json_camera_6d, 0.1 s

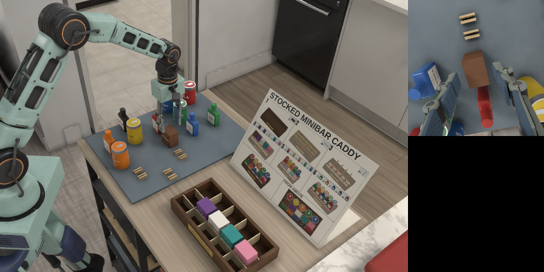R -119 -46 1416, -2 74 67, -80 39 -46, 54. Base. Camera 1909, 2 -74 -67
{"arm": {"position": [-0.119, -0.046, 1.416], "rotation": [0.606, 0.542, -0.582, -0.795, 0.394, -0.460], "gripper": 0.054}, "base": [0.000, 0.000, 0.000]}

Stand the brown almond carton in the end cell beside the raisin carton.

{"arm": {"position": [-0.121, -0.049, 1.420], "rotation": [0.606, 0.546, -0.578, -0.795, 0.399, -0.457], "gripper": 0.054}, "base": [0.000, 0.000, 0.000]}
